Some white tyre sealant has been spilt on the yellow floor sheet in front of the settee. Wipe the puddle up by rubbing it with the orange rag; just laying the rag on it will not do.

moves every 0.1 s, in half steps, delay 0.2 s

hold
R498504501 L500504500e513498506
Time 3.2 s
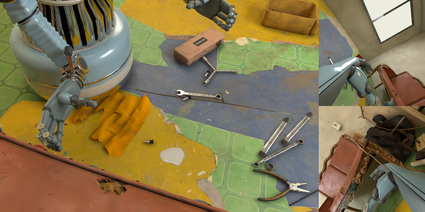C552 R450632343581483444444505417108t516523626i525655627m507655627r489656622l472656603e410575408 L543612436458483411410496544108t516477626i525345627m507345627r489344622l472344603e485576531

R498510501e500510500 L498512501e532498516
R500514500e502512499 L500514500e540498521
Le535496517
R502500499
hold
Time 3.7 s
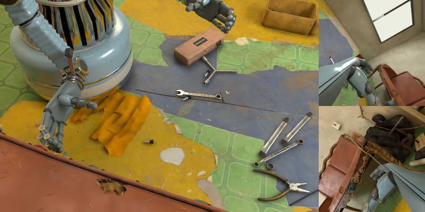C552 R450634343581483444444505417108t516523626i525655627m507655627r489656622l472656603e410577408 L543615436458483411410496544108t516477626i525345627m507345627r489344622l472344603e492576535

L500500500
hold
R500500500500498500500t500504500i500495500m500495500r500495500l500497502
R504506507501486506500t500508502i500488500m500488500r500488500l500491503
R511512515503472517500t500510501i500488500m500488500r500488500l500489502
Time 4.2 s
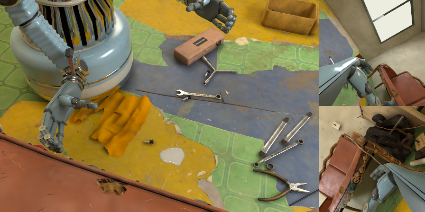C552 R450634343581483444444505417108t516523626i525655627m507655627r489656622l472656603e410577408 L542615436458483411410496544108t516477626i525345627m507345627r489344622l472344603e493575535

R516520523501458525500t500510500i500488500m500488500r500488500l500490500
R522524529499446531500t500506499i500495500m500495500r500495500l500496500
R524528533498442536500i500496500m500496500r500496500l500497500
R524528533493444536500l500499500
R524528533489444537500t500504499
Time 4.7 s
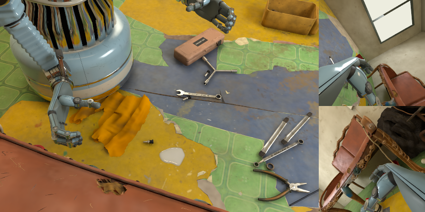C552 R455640350597501477477497403089t516534629i525639627m506639627r489640622l472642606e406574404 L543615436458483411410496544108t516477626i525345627m507345627r489344622l472344603e493575535

R526530533486444536500
R526530536483444535500t500505500
R527532538479446535500t500502500i500498500m500498500
R527532538475446533500t500503500i500499500m500499500
R528532539472446532500
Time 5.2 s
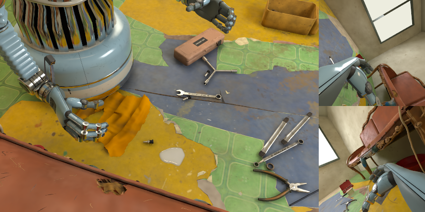C552 R463651363588538528536485408081t516540627i525637627m506637627r489638622l472641606e405571391 L543614436458483411410496544108t516477626i525345627m507345627r489344622l472344603e493575535

R527534542471448530500i500501500m500501500
R526534545469448530500
R529536546468448528500t500499500
R526536549465448527500e514486457
R526538552464450526500
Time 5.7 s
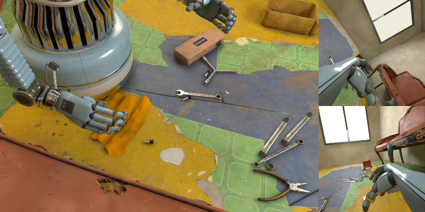C552 R468661375556567548576480439079t516542627i525637627m506637627r489638622l472641606e407569383 L543615436458483411410496544108t516477626i525345627m507345627r489344622l472344603e493575535

R526538552463450524500
R525540555462450522500
R525542555459450521500
R523544559458450520500
R522544561459450517500
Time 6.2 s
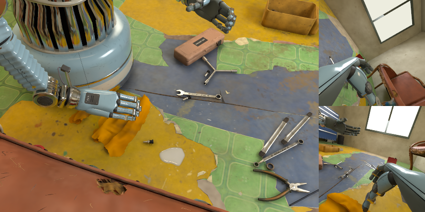C552 R473673389517592536598487488080t516541627i525637627m506637627r489638622l472641606e412567374 L542615436458483411410496544108t516477626i525345627m507345627r489344622l472344603e493575535

R520544562458450515500
R518546563457452513500
R515540554463458512500
R509532543473468509500
R505518525484482505500
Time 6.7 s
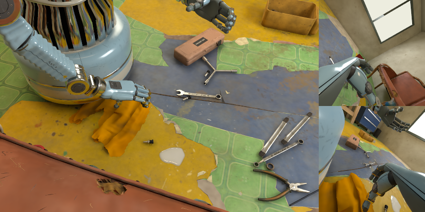C552 R477688405492600496592509538080t516541627i525637627m506638627r489638622l472641606e418572379 L543615436458483411410496544108t516477626i525345627m507345627r489344622l472344603e493575535

hold
R500500500
hold
R500504500
R497534502
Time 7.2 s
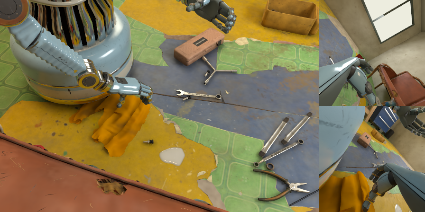C552 R477690408491599488588514545080t516541627i525637627m506638627r489638622l472641606e419574381 L543615436458483411410496544108t516477626i525345627m507345627r489344622l472344603e493575535

R494566506
R498566504
R498550501
R497540499
R499528498
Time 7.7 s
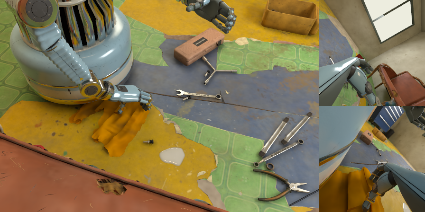C552 R477702409491599488589513545080t516541627i525637627m506638627r489638622l472641606e430579389 L543615436458483411410496544108t516477626i525345627m507345627r489344622l472344603e493575535

R495522496498500504500
Ri501504502
Ri501505503m500504502
Ri501506503
Rm500505502
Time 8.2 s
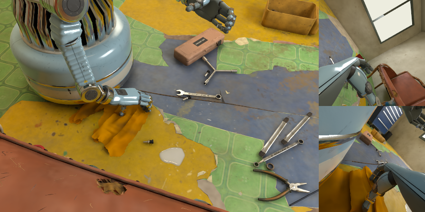C552 R478704409496599491589508545077t516541627i524634625m506635626r489638622l472641606e444583400 L542615436458483411410496544108t516477626i525345627m507345627r489344622l472344603e493575535

R494518497t500505500i501495502m500496501r500495500l500495500
R494516497493500508500t500510501i501494502m500495501r500490500l500490500e499500498
R494512497495500507500t500509500i500489501m500490500r500488500l500488500
R490512494495500507500t500512500i500486501m500488500r500488500l500489500
Rt500511499i500492501m500488500r500488500l500489500
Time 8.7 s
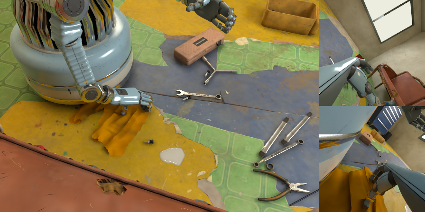C552 R478704409497600491589507545067t516547628i525631626m506631627r489631622l472633606e444584400 L543615436458483411410496544108t516477626i525345627m507345627r489344622l472344603e493575535

R489510493t500512499i500501501m500490500r500495500l500495500 L500500500
R486510492t500506500i500493501m500498500r500495500l500495500 L499500498
Rt500512499i499485500m500496499r500495500l500495500
Rt501518498i499478500m500493499r500494500l500495500
Rt501517497i499482500r500495500l500496500
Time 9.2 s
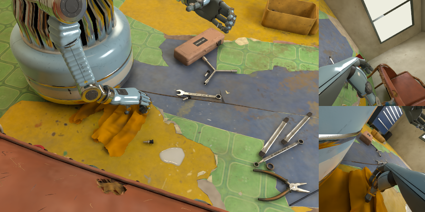C552 R478705409496599491589508545043t516562627i525625626m506618627r489618622l472620606e443583399 L542614436457483411410496544108t516477626i525345627m507345627r489344622l472344603e493575535

Rt501516496i500484500m500490500r500492500l500492500
Rt500511497i500489500m500491500r500491500l500491500 L501500502
Rt500508497i500491499m500492499r500492500l500492500
Rt500506499i499493500m500494500r500494500l500494500
Rt501504495r500495500l500495500
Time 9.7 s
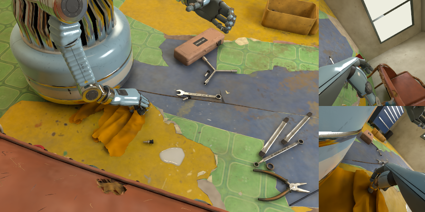C552 R478705409494599490589510545001t517585623i524601625m506604626r489606622l472609606e444584399 L542614436457483411410496544108t516477626i525345627m507345627r489344622l472344603e493575535

Rt501510495i499489499m500492500r500492500l500492500
Ri499489499r500493500l500493500
Rm500494499
hold
hold
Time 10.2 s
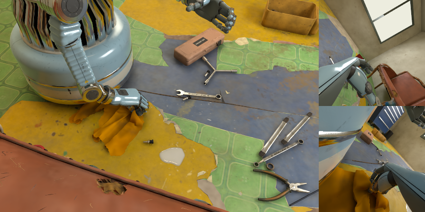C552 R478705409494599489589510545000t516585624i524598625m506599626r489595622l472598606e444583399 L542614436457483411410496544108t516477626i525345627m507345627r489344622l472344603e493575535

hold
hold
R492494493t502513494i498489498m500493499r500498500l500498500
R490480494
R495470496
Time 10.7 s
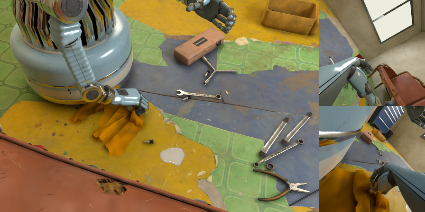C552 R478705409494599489589510545000t516585624i524598625m506598626r489595622l472598606e444583399 L543615436458483411410496544108t516477626i525345627m507345627r489344622l472344603e493575535

R499464498i499489497m499493498r500499500
R502446496501502502500
R504424495502502503500t502514493l500499500
R507408492501502506500t502515493i498489497r500499500
R510402489502504508500
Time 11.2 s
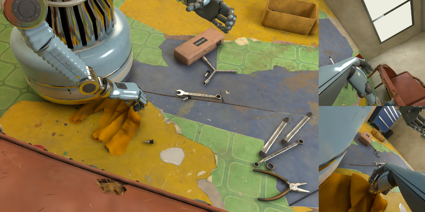C552 R477692408491599489589513544000t516584624i525596626m506597627r489593622l472596606e421574382 L543614436458483411410496544108t516477626i525345627m507345627r489344622l472344603e493575535

R515398486503504510500
R517400485504504511500
R513426490503504510500
R507468496
R502494499
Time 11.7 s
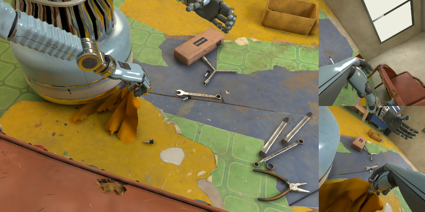C552 R480668405482598491589520542000t516584625i525596626m506597627r489592622l472595607e408563372 L543614436458483411410496544108t516477626i525345627m507345627r489344622l472344603e493575535

hold
hold
hold
hold
hold
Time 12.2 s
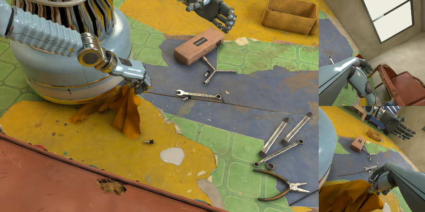C552 R481666404481598491589521541000t516584625i525596626m506597627r489592622l472595607e407562371 L543615436458483411410496544108t516477626i525345627m507345627r489344622l472344603e493575535

hold
hold
R515472498
R530438496501500497500
R542410492501500495500
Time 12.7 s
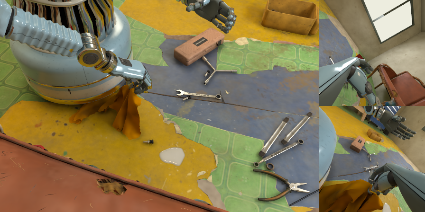C552 R482664404481598492589521541000t516584625i525596626m506597627r489592622l472595607e407561370 L543615436458483411410496544108t516477626i525345627m507345627r489344622l472344603e493575535

R551396489503500494500
R557388487503498494500
R560386488504498495500
R561388485504500495500e522472459
R563390484503500494500
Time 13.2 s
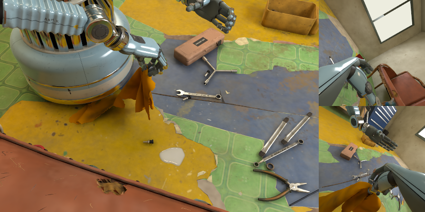C552 R496636402486599494589515542000t516584625i525596626m506597627r489592622l472595607e408552360 L543615436458483411410496544108t516477626i525345627m507345627r489344622l472344603e493575535

R565392481503498494500
R569392479503498494500
R569396476503500494500
R573398474502500492500
R578404471502498492500
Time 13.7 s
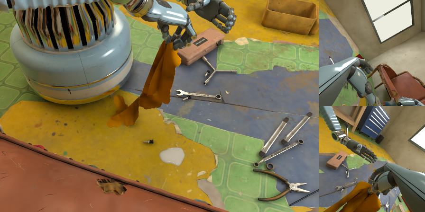C552 R513609397491600496590509543000t516584625i525596626m506597627r489592622l472595607e416545350 L543615436458483411410496544108t516477626i525345627m507345627r489344622l472344603e493575535

R583412468501498495500
R594434464500500496500
R599464463495500496500
R583526472491500501500
R561584485488500503500
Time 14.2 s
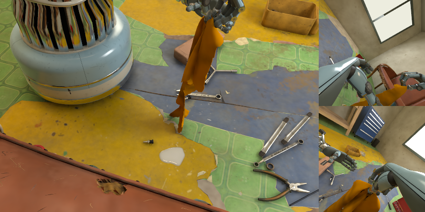C552 R536587389496600496590505544000t516584625i525596626m506597627r489592622l472595607e435536340 L543615436458483411410496544108t516477626i525345627m507345627r489344622l472344603e493575535

R535620496484500505500
R514630504482500506500
R500632507485500506500
R492632507485502506500
R484632505484502505500
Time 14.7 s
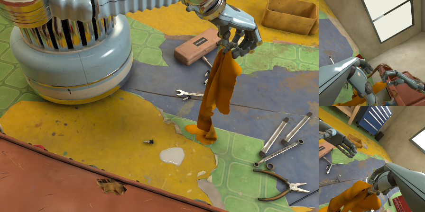C552 R548616385491598483589516543000t516584625i525596626m506597627r489592622l472595607e451552348 L543615436458483411410496544108t516477626i525345627m507345627r489344622l472344603e493575535

R474632503484500505500
R469632502483500507500
R463630501483500507500
R458628499485500506500
R454628497485500506500
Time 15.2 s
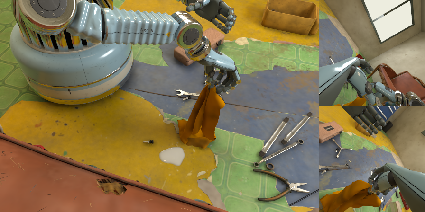C552 R542650385484594470588527539000t516584625i525596626m506597627r489592622l472595607e452566362 L543615436458483411410496544108t516477626i525345627m507345627r489344622l472344603e493575535

R451626496485500506500
R449624495485498506500
R445624493485498506500
R444618491487500505500
R448600493489500504500
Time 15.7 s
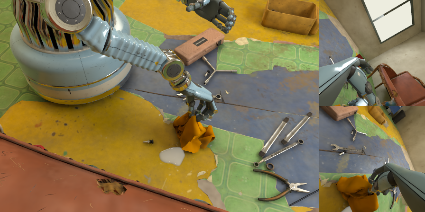C552 R530683381479588458586537535000t516584625i525596626m506597627r489592622l472595607e456576378 L543615436458483411410496544108t516477626i525345627m507345627r489344622l472344603e493575535

R458578499491500505500
R471544503
R486516504498498501500
hold
R498500501
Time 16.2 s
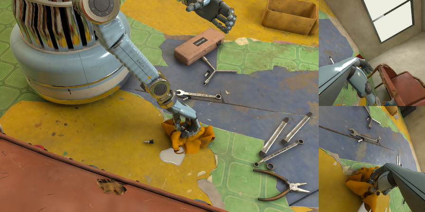C552 R522699380476585453585542532000t516584625i525596626m506597627r489592622l472595607e466579391 L543615436458483411410496544108t516477626i525345627m507345627r489344622l472344603e493575535

hold
hold
hold
hold
R474506455498518501500
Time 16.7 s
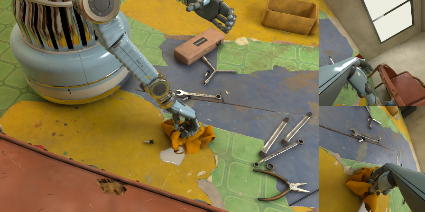C552 R522699380476585453585542533000t516584625i525596626m506597627r489592622l472595607e466579392 L543615436458483411410496544108t516477626i525345627m507345627r489344622l472344603e493575535

R448510410499536503500
R432508396501542502500
R433502398500542500500
R432498403499540498500
R442492409497534499500
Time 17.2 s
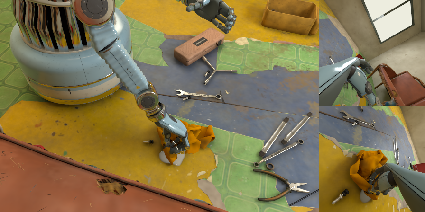C552 R510701363464585460590543511000t516584625i525596626m506597627r489592622l472595607e464579389 L543615436458483411410496544108t516477626i525345627m507345627r489344622l472344603e493575535

R490480423495520496500
R545466442491502492500
R588460481491484492500
R604466520492474493500
R594484566496468498500
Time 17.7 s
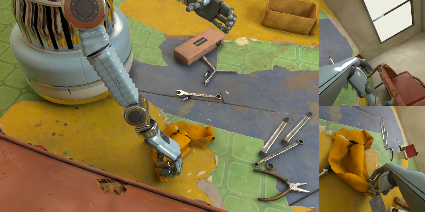C552 R508696343462585464592539493000t516584625i525596626m506597627r489592622l472595607e462577383 L543615436457483411410496544108t516477626i525345627m507345627r489344622l472344603e493575535

R566504601499466503500
R541516618502464503500
R517524624505466504500
R466536605508476509500
R426544571508490514500
